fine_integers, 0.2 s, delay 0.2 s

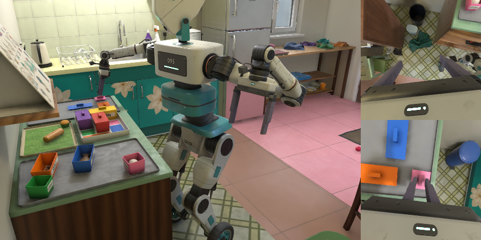R 148 -743 51, 24 -10 -97, -37 -93 0, 28. L 225 499 220, 26 0 -97, 0 -100 0, 128. Base. Camera 1091 1087 675, -62 -68 -39, -73 68 -2
14817,-74274,5127,30122,-5723,3940,2771,22520,49924,22049,31138,17,4118,12800,0,0,0

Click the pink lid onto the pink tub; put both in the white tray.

14931,-74383,3108,30110,-5718,3952,2771,22528,49923,22068,31142,18,4124,12800,0,2,3
